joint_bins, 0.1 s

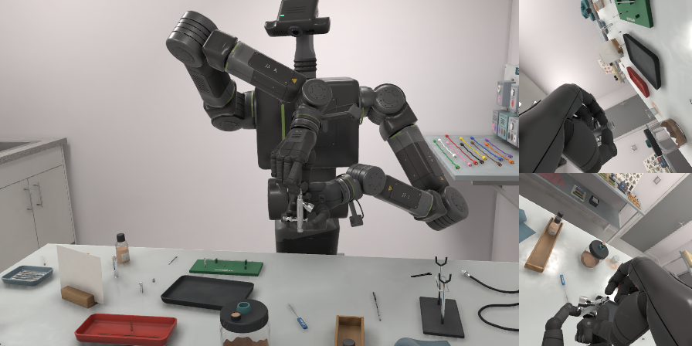R joints 128 10 -119 112 81 -80 122, 438 -40 218, 8 -5 -100, 90 -42 9, 8, tips 17 30 107, 18 63 108, 6 43 74, -10 40 66, -21 39 60. L joints 27 25 -45 122 38 -39 -78, 446 -44 152, 91 -33 -24, 34 94 0, 0, tips 18 -35 106, 19 -54 108, 7 -45 63, -10 -43 56, -22 -42 51. Torso joints 369. Base. Camera 1378 -68 502, -97 -5 -24, -4 100 -4

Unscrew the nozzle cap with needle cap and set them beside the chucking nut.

128 128 128 128 128 128 128 9 128 132 128 129 124 128 128 128 128 128 128 128 128 128 128 128 128 128 128 128 128 128 0 128 128 128 128 128 128 128 128 128 128 128 128 128 128 128 128 128 128 128
